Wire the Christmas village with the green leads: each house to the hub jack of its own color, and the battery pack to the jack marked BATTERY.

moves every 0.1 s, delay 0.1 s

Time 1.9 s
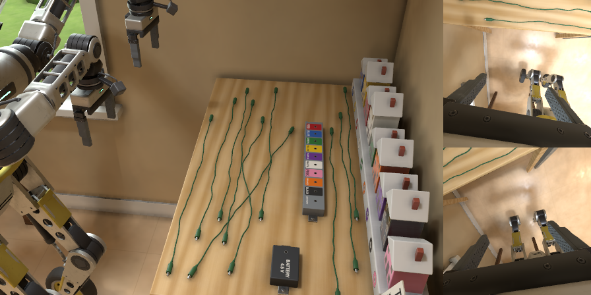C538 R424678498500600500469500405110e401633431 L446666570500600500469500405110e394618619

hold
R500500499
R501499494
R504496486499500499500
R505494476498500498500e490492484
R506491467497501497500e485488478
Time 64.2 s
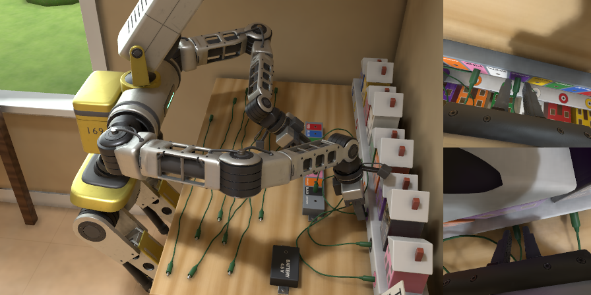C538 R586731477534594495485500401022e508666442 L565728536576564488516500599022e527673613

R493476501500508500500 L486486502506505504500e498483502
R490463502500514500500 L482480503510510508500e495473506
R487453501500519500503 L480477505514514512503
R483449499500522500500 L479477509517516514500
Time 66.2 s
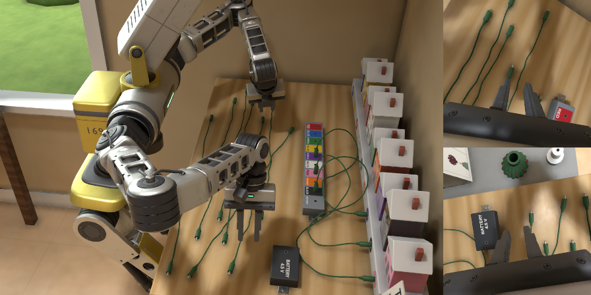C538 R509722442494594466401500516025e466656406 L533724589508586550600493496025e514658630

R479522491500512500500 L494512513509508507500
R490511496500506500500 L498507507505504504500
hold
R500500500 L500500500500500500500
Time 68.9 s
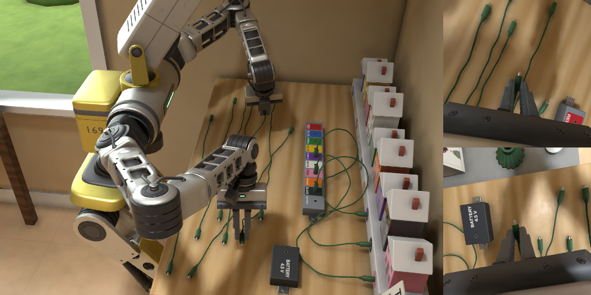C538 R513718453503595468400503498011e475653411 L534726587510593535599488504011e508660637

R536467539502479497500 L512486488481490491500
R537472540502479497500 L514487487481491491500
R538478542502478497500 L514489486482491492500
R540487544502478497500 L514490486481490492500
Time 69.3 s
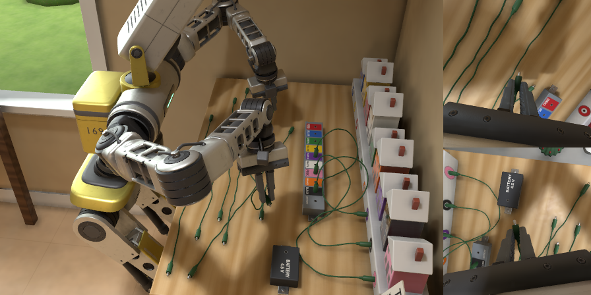C538 R529704469516595474406507468011e486646422 L539720582518598509595480523011e501662643

R542494545502479497500e528495533 L514491485481490492500
R543498546502479497500e527498534 L515492484481490492500
R544500546502479497500e526503535 L515494483481490491500
R544501546502479497500e524507535 L515496483481490491500
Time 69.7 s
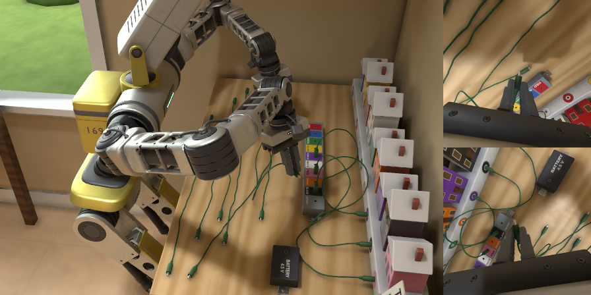C538 R547702488526595483421511440011e499645437 L545716575529595486588480543011e496665647

R544501546502479497500e522509536 L514497483481491492500
R544501546502479496500e520511536 L514498482482491492500
R544502544502479496500e519513538 L514499482482490491500
R542507540502478497500e516515536 L515502483481490491500
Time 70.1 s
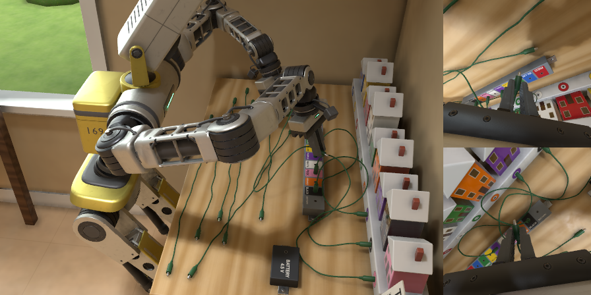C538 R566702508533594494443515419011e508650453 L551715567543584466579484560011e493668649

R540514535502478497500e514521532 L515504485481490492500
R536527526502479497500 L514507486481491492500
R530536517502481497500 L513509487482491492500
R521535508502485497500 L510509490486493494500
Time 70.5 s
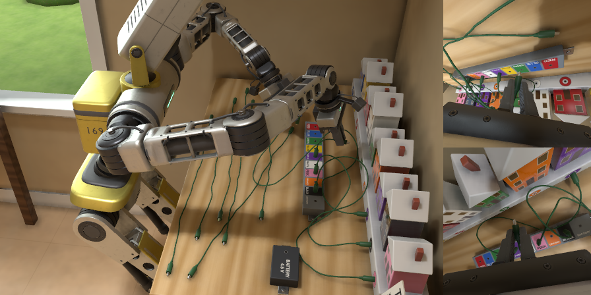C538 R583712522536593510475519405011e514660465 L558718560559564451566496575011e492673650

R513527502501489498500 L507506494491495496500
R507515498 L504503497495498497500
hold
hold
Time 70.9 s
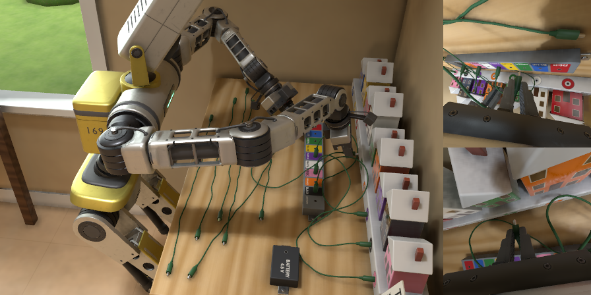C538 R587719522536592514485521403011e515665465 L560719558564557448563500578011e492675650

R500500499500500500500
hold
hold
R500506503 L505500499
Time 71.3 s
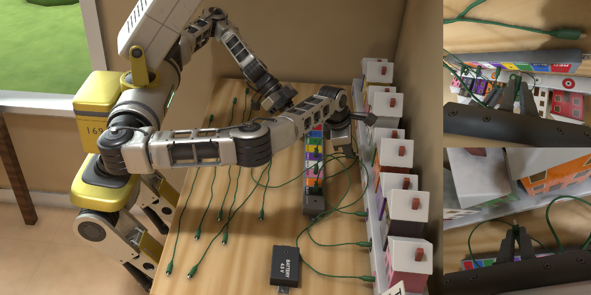C538 R587719522536592514485521403011e515665465 L560719558564557448563500578011e492675650

R501513506 L511500497
R502521509 L517502494
R503526511500500499500 L520505493500499500500e518498490
R506524510 L518509494e516499490
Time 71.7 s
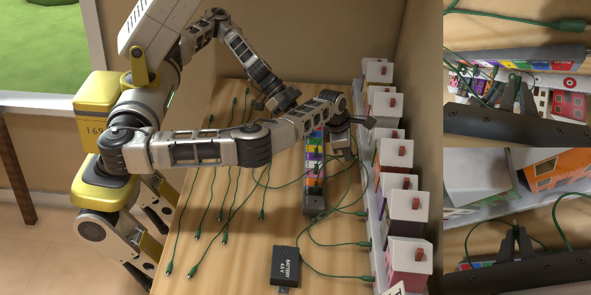C538 R588725525536592514485521403011e515670469 L565720556564557448563500578011e498675647

R507519508 L513510496
R507511504 L507509498
R506504502 L502507499
R506501500 L500507500
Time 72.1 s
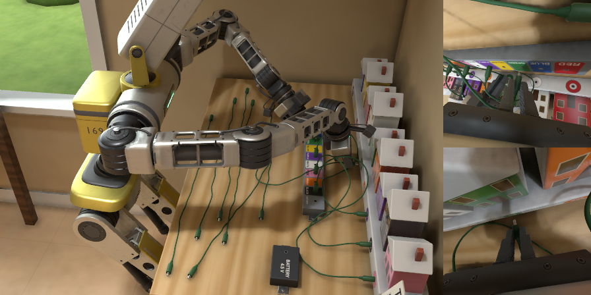C538 R591732527537592514485521403011e516674474 L570724555564557449562500578011e501676645

R507500499 L500508500
R510500499 L500512500
R512500499 L500517500
R513500498 L500521500
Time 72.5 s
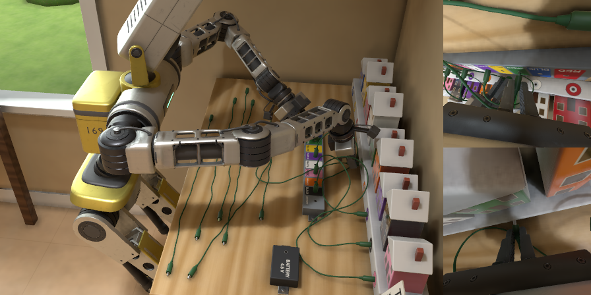C538 R593732527536592514485521403011e516675478 L569727555565556448563499578011e501678644

R513501498 L500519500
L500519501
L500517501
R506501499 L500510501502500505500
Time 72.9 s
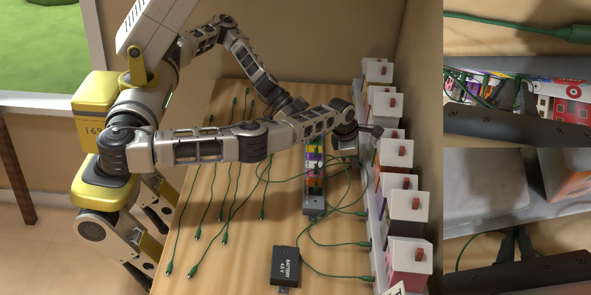C538 R594732527535593514485520403011e515676481 L570728555566553447563499578011e501680645

R503501499 L500504500
L500502500
hold
hold
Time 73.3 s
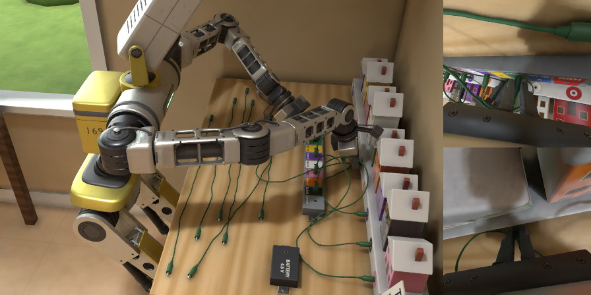C538 R595732527536592514485521403011e516675478 L570728554564556448563500578011e501678644

R501500500 L500500501
R500501500500500499511 L500499501500500501511
L500498501
R499500500
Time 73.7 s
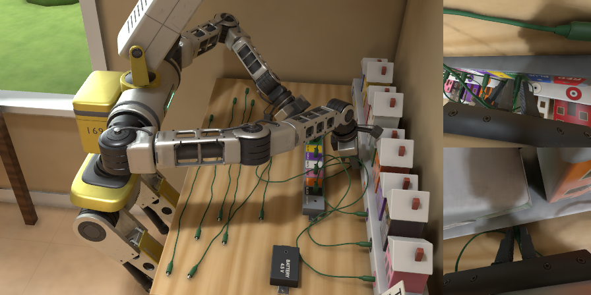C538 R595732527537592514485521403022e516675478 L570728555564557448563500578022e501678645

hold
hold
R499497500 L498498501
R497492499500501500500 L495495504501500500500
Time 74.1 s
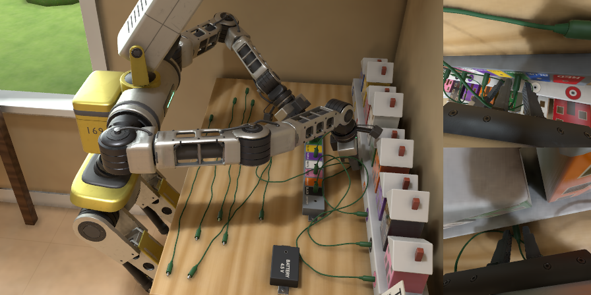C538 R594732527537592514486521403022e516675477 L570727555564557448563500578022e501678645

R494484498499503500500 L490490508504502501500
R492476497498506500500 L486485511507504504500
R490465499497510500500e500489498 L482479515513507507500e488476507
R488456501496514499503e496469505 L479476519518510509503e489475506
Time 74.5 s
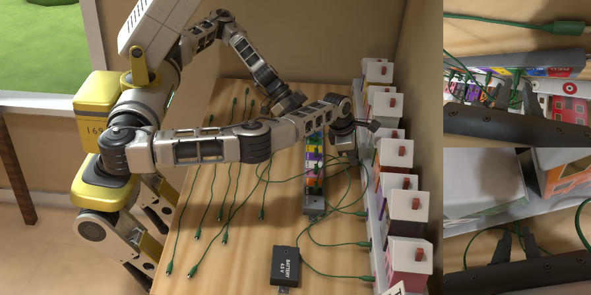C538 R591722527538592508477518404022e516669475 L564721560558566452567495574022e496672648

R485452500496517499500 L476477524521512511500
R483452497495519499500 L473482530523513512500
R477462490495519500500 L472490535523513512500
R470472482495518500500 L472498539523513512500
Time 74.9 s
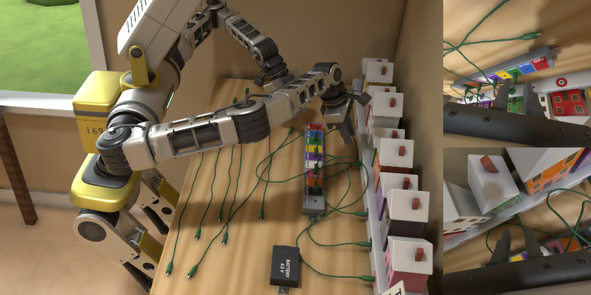C538 R583703525540591492453512413025e513654477 L553713572539586467581485557025e492666650

R463484472495518500500 L472504542524513513500
R459493465494519500500 L473508544524513513500
R456498461494519500500 L473509546524513512500
R454499460495519500500 L472510547524512512500
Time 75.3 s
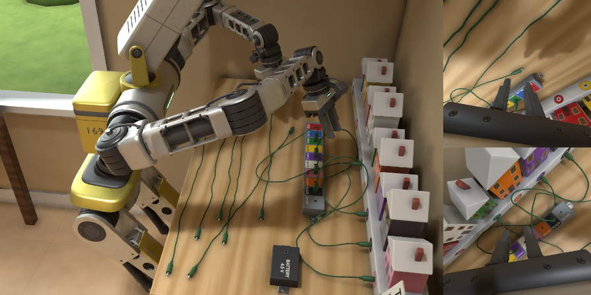C538 R569698514536590476434507425025e509645465 L543715588522597490591484538025e488666652

R454500460495519500500 L472510546524512512500
R454501460495519501500 L473512545524513512500
R454503460495519501500 L475516543524512512500e495502502
R454504460495519500500 L477519539523512511500
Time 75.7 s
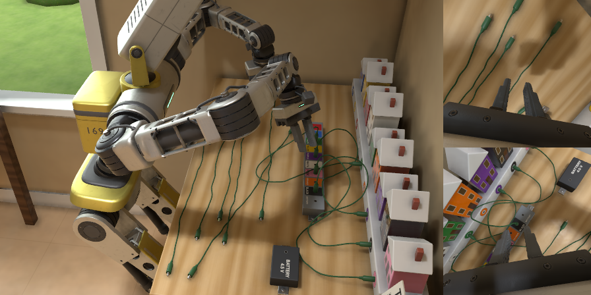C538 R546698496527587459414503449025e503640453 L531721609505597525599492512025e485668653

R455509462495518500500e485488479 L483518529518509509500
R455515464495518501500e484484485 L489516520513506506500
R456522466495519501500e489492487 L495510510507504503500
R457528468495519500500e495503487
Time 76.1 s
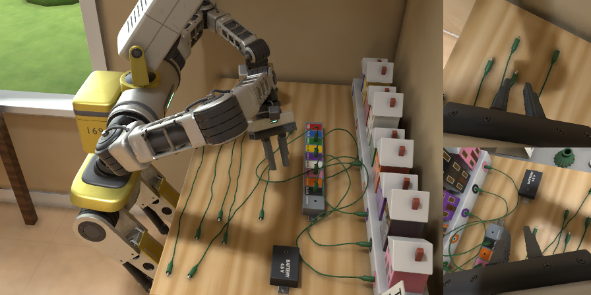C538 R527703481515584447404500473025e497635445 L526727618500590543600500501025e484670653

R458532469495519500500e500510489 L500500500
R459533471495519500500e502511489
R460535472495519500500e504514490
R463535474495518500500e505517491
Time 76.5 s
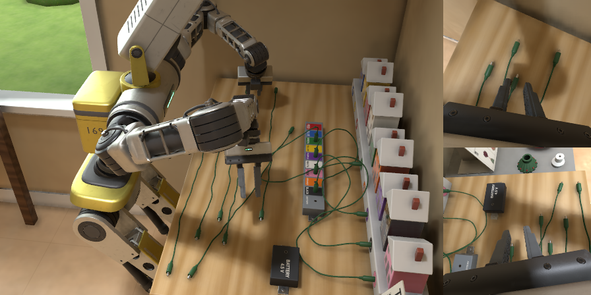C538 R511715470501580440400500497025e497639440 L526727618500590543600500500025e484669653

R471529480496514500500
R480520486497510500500e504517492
R490511493e503513493
R497504498500502500500
